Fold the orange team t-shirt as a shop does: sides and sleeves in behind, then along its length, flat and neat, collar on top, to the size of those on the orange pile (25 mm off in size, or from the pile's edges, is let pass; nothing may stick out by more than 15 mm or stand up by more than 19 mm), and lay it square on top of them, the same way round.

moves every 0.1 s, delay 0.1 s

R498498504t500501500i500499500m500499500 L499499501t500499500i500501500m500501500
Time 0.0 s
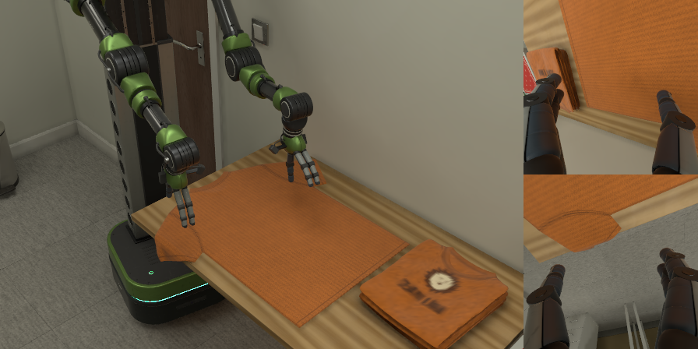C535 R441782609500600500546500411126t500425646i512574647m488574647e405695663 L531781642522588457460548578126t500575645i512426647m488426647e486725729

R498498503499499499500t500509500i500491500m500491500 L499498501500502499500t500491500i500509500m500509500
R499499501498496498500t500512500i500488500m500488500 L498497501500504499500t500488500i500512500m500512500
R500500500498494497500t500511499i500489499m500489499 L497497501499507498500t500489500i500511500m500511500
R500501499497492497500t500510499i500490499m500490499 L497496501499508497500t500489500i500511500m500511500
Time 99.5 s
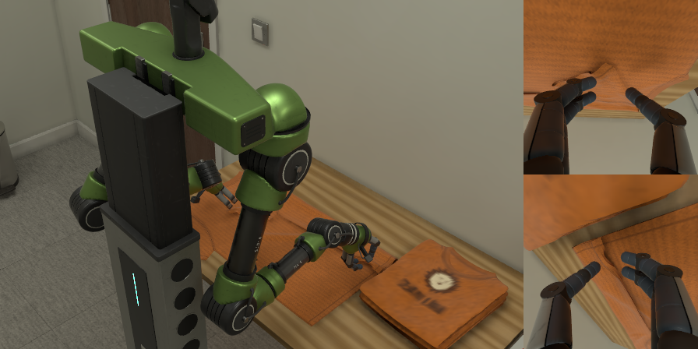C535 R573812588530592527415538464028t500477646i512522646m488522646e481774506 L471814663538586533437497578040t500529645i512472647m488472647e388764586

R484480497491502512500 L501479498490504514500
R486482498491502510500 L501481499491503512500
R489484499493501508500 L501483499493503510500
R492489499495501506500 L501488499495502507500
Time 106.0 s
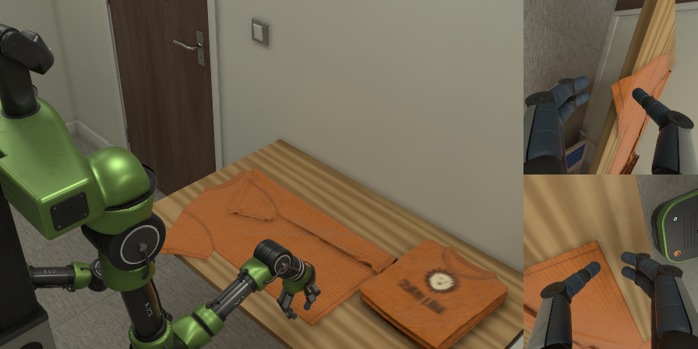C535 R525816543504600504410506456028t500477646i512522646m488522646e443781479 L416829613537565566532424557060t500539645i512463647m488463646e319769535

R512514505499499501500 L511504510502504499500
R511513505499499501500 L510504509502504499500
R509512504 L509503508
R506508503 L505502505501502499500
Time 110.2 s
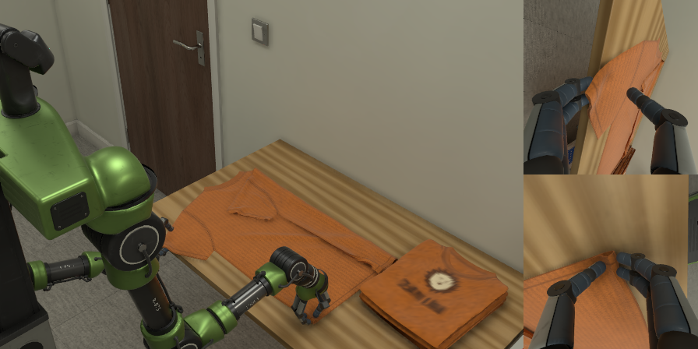C535 R534827547502600502411503455012t500485645i512516646m488514647e450779484 L427823623543561566534421551043t500530646i512471647m488471647e329773533

R503500501t500505500i500496500m500495500 L498503498t500495500i500505500m500505500
R503500501t500505500i500496500m500495500 L498502498t500495500i500505500m500505500
Rt500505500i500495500m500495500 L498502497t500495500i500505500m500505500
Rt500505500i500495500m500494500 L498502497t500495500i500505500m500505500
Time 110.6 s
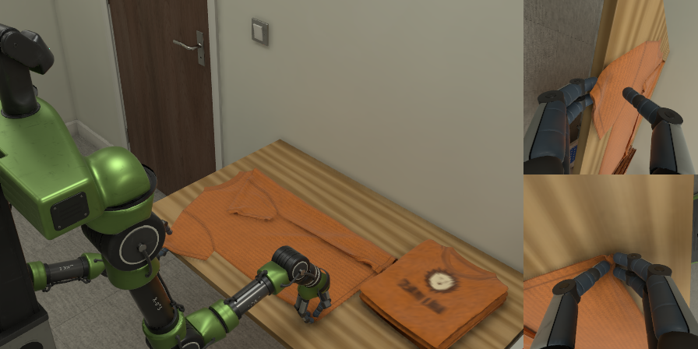C535 R535827548502600502411503455002t500491646i512511646m488509647e451779485 L426824623543561566534421551031t500524646i512477647m488477647e329773533

Rt500506500i500495500m500493499 L498502497t500495500i500505500m500505500
Rt500501500i500495500m500492499 L498502497t500495500i500505500m500505500
Rt500501499i500495500m500497498 L498502497t500495500i500505500m500505500
Ri500494500m500497498 L498502497t500495500i500505500m500505500
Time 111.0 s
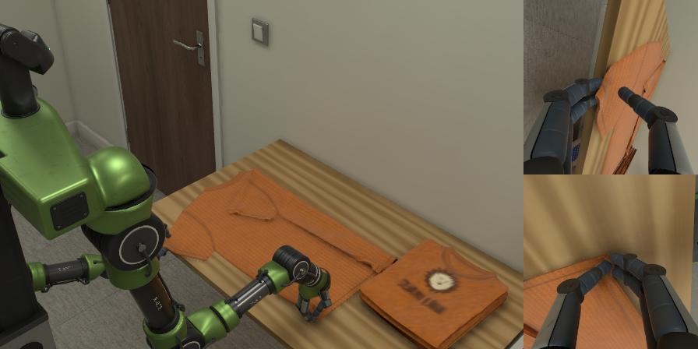C535 R535827548502600502411503455000t500493647i512507647m488508649e451779485 L426825622543561566534421551019t500518646i512482647m488482647e328773533

Rt500508497i500495498m500492497 L499502497t500495500i500505500m500505500
Rt500518491i500488493m500484493 L499503497t500495500i500506500m500505500
Rt500527484i500481488m500476488 L498503498t500495500i500506500m500505500
Rt500529481i500478487m500474486 L498503498t500495500i500506500m500505500
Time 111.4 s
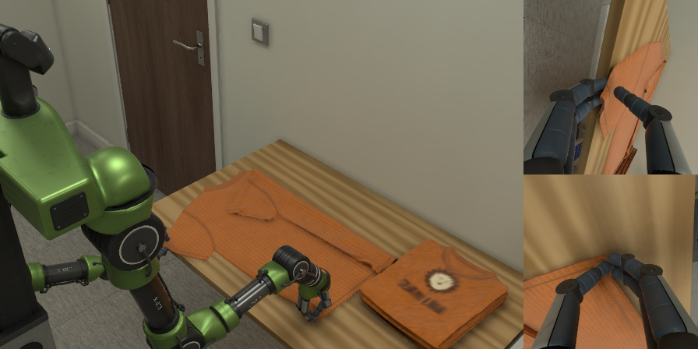C535 R535827548502600502411503455000t500493646i512505648m488507648e451779485 L425826621544561566534421551008t500513646i512487647m488487647e328773533

L498502498t500495500i500506500m500505500
Rt500528482 L498502497t500495500i500506500m500505500
Ri500480489 Lt500494500i500506500m500506500
Lt500494499i500506499m500506499
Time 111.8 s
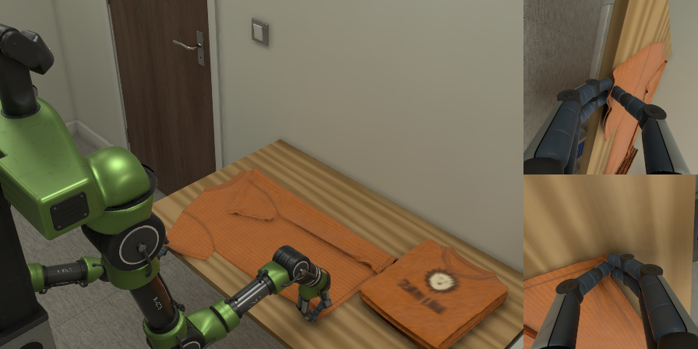C535 R535827548502600502411503455000t500494645i512503646m488507648e451779485 L425827621543561566534421551000t500508646i512494648m488493647e327772533

Lt500492496i500508496m500506497
Lt500481490i500517492m500515493
Lt500472482i500524487m500522488
Lt500470480i500526485m500524486
